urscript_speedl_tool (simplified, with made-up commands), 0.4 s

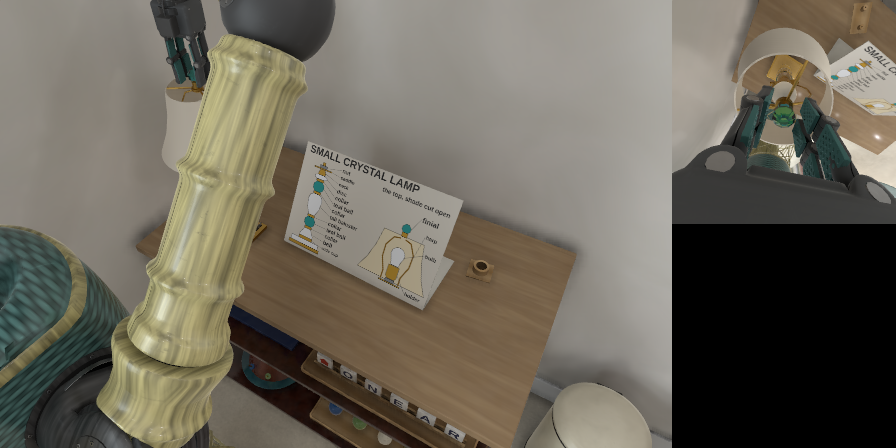R -307 459 907, -1 100 1, 94 1 -34, 37. Base. Camera 943, -2 71 70, 100 3 0

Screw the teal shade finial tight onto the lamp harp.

speedl(in_tool([0.000, 0.000, 0.004, 0.00, -0.01, -1.17]), a=5)
rq_move(172)
set_base([0.000, 0.000, 0.000])
